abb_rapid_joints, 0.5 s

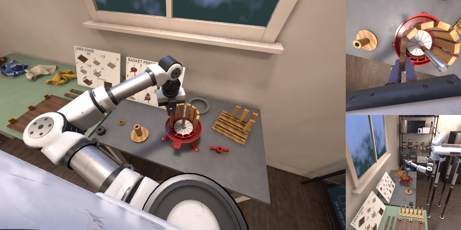R joints -85 93 80 122 82 97 112, 610 163 238, 0 -1 -100, 50 -87 1, 11. Torso joints 686. Base. Camera 242 25 692, 60 21 -77, 33 -94 0
MoveAbsJ [-85.0,93.3,79.8,121.9,81.5,96.6,112.2], vmax, fine, tool0;
g_MoveTo 11.0;
Set_torso [685.7];
Set_base [0.0,0.0,0.0];

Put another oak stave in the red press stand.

MoveAbsJ [-85.2,92.3,81.6,122.4,83.3,95.6,112.2], vmax, fine, tool0;
g_MoveTo 0.0;
